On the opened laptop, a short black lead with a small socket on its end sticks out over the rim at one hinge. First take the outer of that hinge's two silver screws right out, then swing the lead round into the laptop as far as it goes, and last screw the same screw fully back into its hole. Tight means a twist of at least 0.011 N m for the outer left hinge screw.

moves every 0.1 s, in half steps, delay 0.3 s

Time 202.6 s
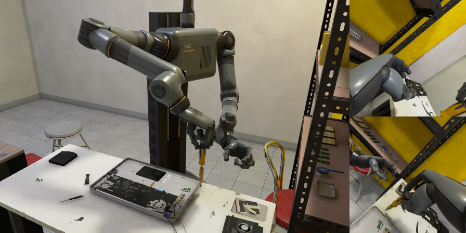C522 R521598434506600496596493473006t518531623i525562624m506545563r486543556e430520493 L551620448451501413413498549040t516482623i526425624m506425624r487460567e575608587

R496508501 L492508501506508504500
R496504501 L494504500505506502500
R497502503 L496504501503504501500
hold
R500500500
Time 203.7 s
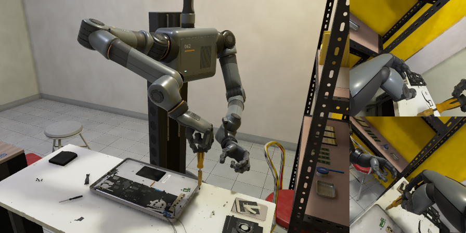C522 R519601434506600496596493473006t517531623i525562624m506545563r486543556e430521493 L548623448443504418418491557040t516482623i526425624m506425624r487460567e583606584

R498500501
R498500501
hold
hold
hold
hold
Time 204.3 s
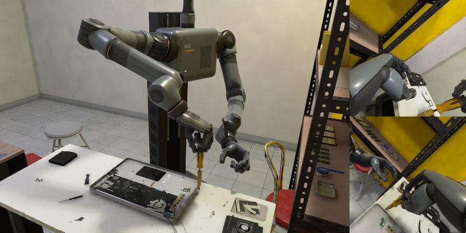C522 R519601434506600496596493473006t517531623i525562624m506545563r486543556e430521494 L548623448443504418418491557040t516482623i526425624m506425624r487460567e583606584

R499500503
hold
R498498501
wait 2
R498498501
hold
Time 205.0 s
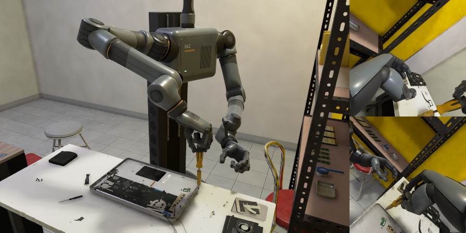C522 R519601435506600496596493473006t517531623i525562624m506545563r486543556e429521494 L548623448443504418418491557040t516482623i526425624m506425624r487460567e583606584

R501496502
hold
hold
R498498501
hold
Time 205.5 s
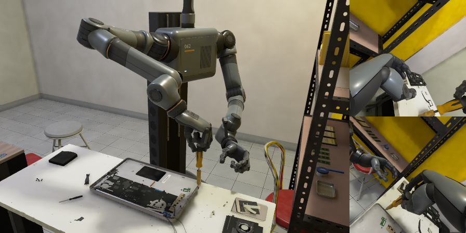C522 R518600435506600496596493473006t517531623i525562624m506545563r486543556e429520494 L548623448443504418418491557040t516482623i526425624m506425624r487460567e583606584

hold
hold
hold
hold
hold
